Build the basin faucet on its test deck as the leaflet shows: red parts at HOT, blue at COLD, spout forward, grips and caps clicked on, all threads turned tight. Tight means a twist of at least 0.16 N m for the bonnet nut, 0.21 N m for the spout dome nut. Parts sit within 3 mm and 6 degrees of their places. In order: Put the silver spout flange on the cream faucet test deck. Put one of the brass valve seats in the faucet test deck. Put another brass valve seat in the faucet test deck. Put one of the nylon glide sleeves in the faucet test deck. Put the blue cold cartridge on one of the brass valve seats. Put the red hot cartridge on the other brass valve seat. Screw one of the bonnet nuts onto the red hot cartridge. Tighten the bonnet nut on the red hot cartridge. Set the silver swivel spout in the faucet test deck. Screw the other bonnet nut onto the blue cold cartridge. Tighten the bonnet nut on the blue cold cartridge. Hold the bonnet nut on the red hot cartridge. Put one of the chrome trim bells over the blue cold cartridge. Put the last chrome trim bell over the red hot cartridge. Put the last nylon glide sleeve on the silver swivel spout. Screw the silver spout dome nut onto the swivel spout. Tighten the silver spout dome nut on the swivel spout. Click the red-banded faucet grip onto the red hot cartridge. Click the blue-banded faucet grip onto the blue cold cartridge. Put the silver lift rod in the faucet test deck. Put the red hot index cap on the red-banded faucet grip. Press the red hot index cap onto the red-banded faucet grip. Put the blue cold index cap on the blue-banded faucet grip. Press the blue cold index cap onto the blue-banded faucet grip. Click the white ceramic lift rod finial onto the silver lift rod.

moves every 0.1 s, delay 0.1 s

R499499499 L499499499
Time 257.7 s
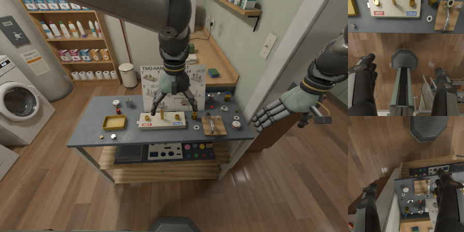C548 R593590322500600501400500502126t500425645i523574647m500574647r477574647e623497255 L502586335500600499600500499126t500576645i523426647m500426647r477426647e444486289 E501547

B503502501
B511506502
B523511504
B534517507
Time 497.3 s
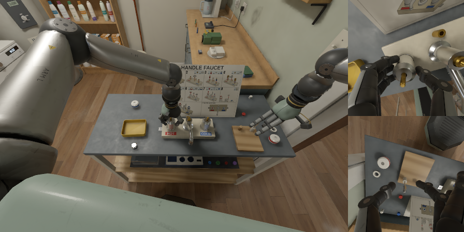C554 R613629332500600500405500469044t500468645i523603629m500530646r477595635e634534265 L498650349498600504591503458045t500529645i523477645m500466647r477475646e438539330 E511553

Li500489501m500494500
Lt500506500i500491501m500498499
Lm500501499
Lm500503499
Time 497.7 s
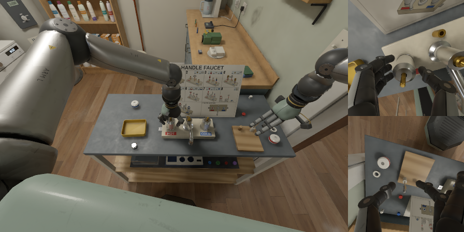C554 R613629332500600500405500469044t500468645i523603629m500530646r477595635e634534265 L498650349498600504591503458058t500537645i523466646m500461647r477465647e438539330 E511553

Li500498500r500499500
Lm500502500
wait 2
R505502502500515500500 L499492499
R513506506500530500500 L498482499
R522510510500535500500 L497472498500499500500
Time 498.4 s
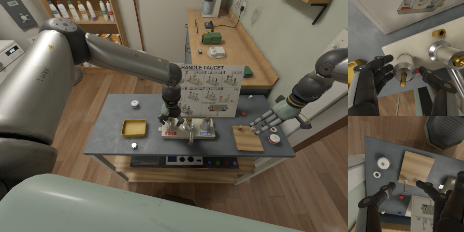C554 R614629333500600500403500477044t500468645i523603629m500530646r477595635e634535265 L498649349498600504591503458056t500538645i523464646m500464646r477464647e438538330 E511553

R528514513500536500500 L495465497500497500500t500498500i500502500m500502500r500502500
R533516516500537500500 L488464495500490500500t500495500i500505500m500505500r500505500
R535518517500538500500 L480468492499482500500
R534522517501538500500e489516518 L472476489499477499500t500495500i500505500m500505500r500505500
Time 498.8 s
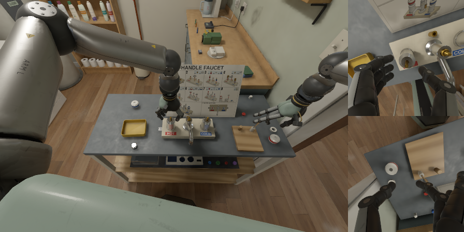C554 R626636339499600500405499531044t500468645i523603629m500530646r477595635e633541269 L496636348498600505593504464053t500536645i523466646m500466646r477466647e433531328 E511553

R531525516501536500500 L466484487499474499500t500498500i500501500m500501500r500501500
R526528512501533499500 L463492486499472499500t500493499i500503500m500503500r500504500
R519531509501529499500 L462497485499470499500t500498500i500502500m500502500r500501500e466502489
R511529505501519499500 L463500485499470499500t500495499i500503500m500503500r500503499e469497487
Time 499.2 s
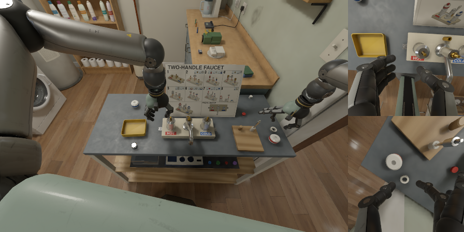C554 R640646346498600501435498576044t500468645i523603629m500530646r477595635e629549276 L483628343498600503600502502045t500532645i523469646m500469646r477470647e418528324 E511553

R505524502501511499500 L463501485499470499500t500501500i500501500m500501500r500500499e469495485
R501516500 L467501487499471499500r500499500e473499486
R500510499 L471500488499472499500e475505487
R499505499 L478500491499473499500e479506489
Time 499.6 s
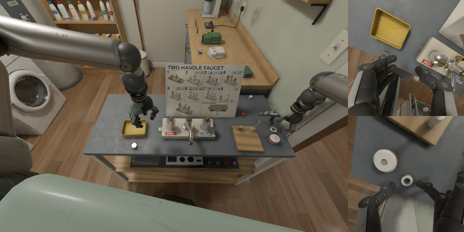C554 R644658347499600502452498588044t500468645i523603629m500530646r477595635e625557280 L468629337499600501589501545040t500530644i523471646m500471646r477471646e404528317 E511553

R499501499500500500500 L485500494500475499500e485505492
L492500497500485500500
R500499499 L497500498500495500500
hold
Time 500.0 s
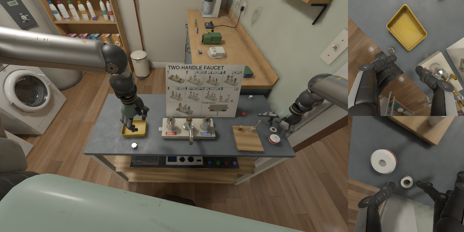C554 R644659348499600502452498588044t500468645i523603629m500530646r477595635e625557280 L461629334500600500569500572041t500531644i523471646m500471646r477470646e397529313 E511553

L500499499
hold
hold
R500499499
R501501500
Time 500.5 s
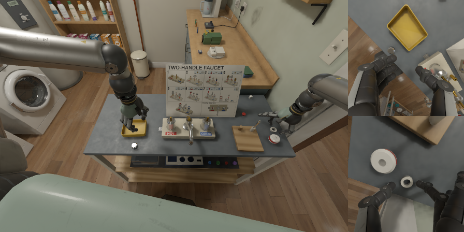C554 R644659348499600502452498587044t500468645i523603629m500530646r477595635e625558280 L461629334500600500569500573041t500531644i523471646m500471646r477470646e396529313 E511553

R501503501
R501503501
R500503501
R500503501
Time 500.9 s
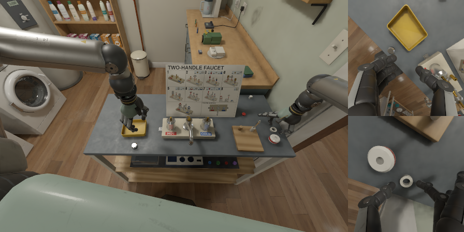C554 R645661348499600502452498588044t500468645i523603629m500530646r477595635e623559282 L461629334500600500569500573041t500531644i523471646m500471646r477470646e396529313 E511553

R501503500
R500504499
R500504499
R499504499
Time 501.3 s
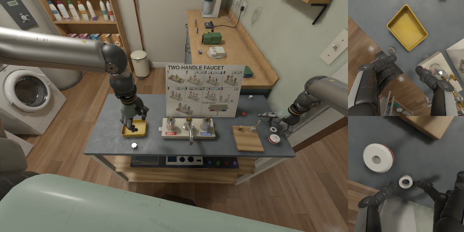C554 R645663349499600502452498587044t500468645i523603629m500530646r477595635e622560283 L461629334500600500569500573041t500531644i523471646m500471646r477470646e396529313 E511553

R499504499
R499504498
R499504498
R499499499
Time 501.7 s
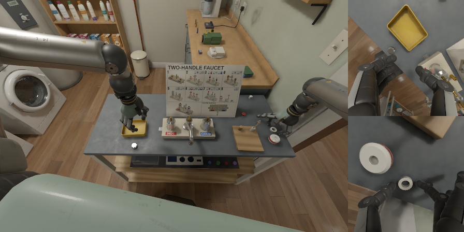C554 R645664349499600502452498588044t500468645i523603629m500530646r477595635e621562284 L461629334500600500569500573041t500531644i523471646m500471646r477470646e397529313 E511553

R499498499
hold
hold
hold
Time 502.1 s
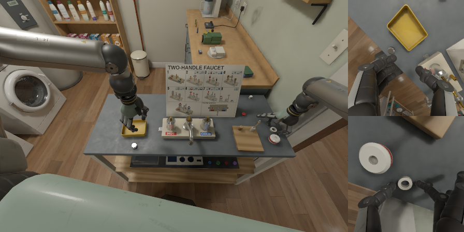C554 R645664349499600501452498587044t500468645i523603629m500530646r477595635e620562284 L461629334499600500569500573041t500531644i523471646m500471646r477470646e396529313 E511553

hold
R499500498
R499503498
R499505498
R499507498
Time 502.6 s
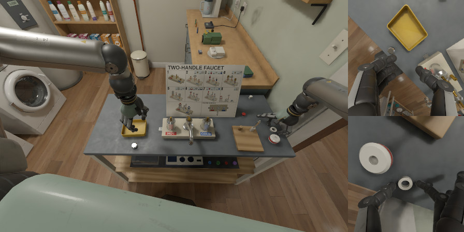C554 R645664349499600502452498588044t500468645i523603629m500530646r477595635e621562284 L461629334500600500569500573041t500531644i523471646m500471646r477470646e397529313 E511553

Rt500503500m500497500r500507494
Rt500506500m500494500
Rt500510500m500490500
Rt500502500i500499501m500496499
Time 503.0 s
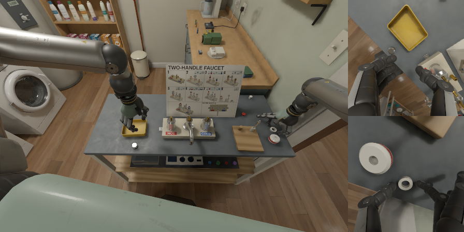C554 R646665350500600501452499588043t500469644i523603629m500529646r477598633e620563285 L461629334500600500569500573041t500531644i523471646m500471646r477470646e397530314 E511553

R498507499500499500500t500506499i500494505m500492498r500499500
R498507500t500507499m500493498r500496503
Ri500494505m500494499r500494504
R498506500501500501500i500494505r500496503
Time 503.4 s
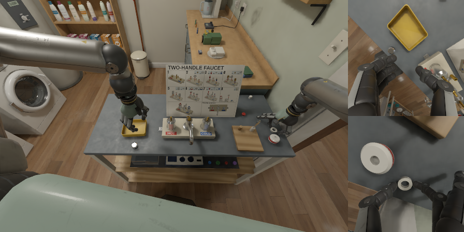C554 R646665349501600500451500587032t500471644i523599632m500521645r477596634e619563286 L461629335500600500569500573041t500531644i523471646m500471646r477470646e397530314 E511553

Ri500494505
Ri500493505r500501499
Rt500507499i500496503
R499500499501500501500r500502499
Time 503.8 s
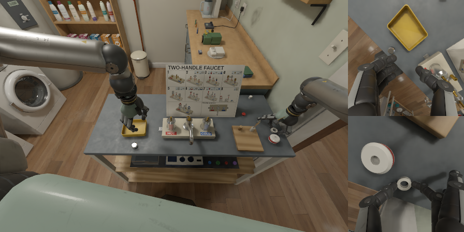C554 R646665349501600499452501588030t500472644i523592638m500519645r477590640e619563286 L461629335500600500569500573041t500531644i523471646m500471646r477470646e397530314 E511553

R499502500503499502500i500499501
R499502500504499502500i500500499m500496499
R499501500m500495499
R499500500t500504500
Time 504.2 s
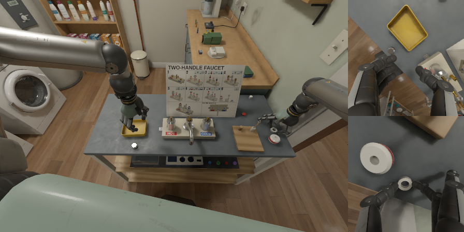C554 R646665349500600501451499587028t500474644i523590639m500520645r477591639e621562284 L461629334500600500569500573041t500531644i523471646m500471646r477470646e397529313 E511553

R498498500
R498497499t500505500m500494499
R499496499
R500494498t500505499m500493498
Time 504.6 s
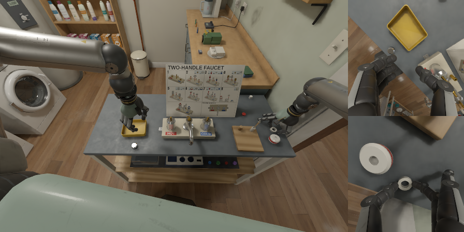C554 R645664349499600502451498587028t500474644i523586642m500520646r477591638e622562283 L461629334500600500569500573041t500531644i523471646m500471646r477470646e397529313 E511553

R499493498
R499495498
hold
hold
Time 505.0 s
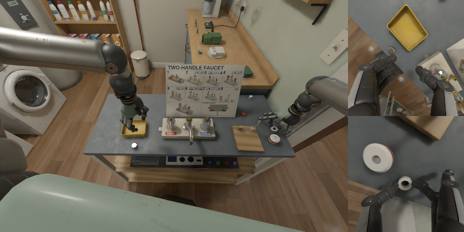C554 R645662349499600503451497587027t500475645i523586642m500520646r477591638e623560282 L461629334500600500569500573041t500531644i523471646m500471646r477470646e396529313 E511553

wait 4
R500499498
hold
hold
hold
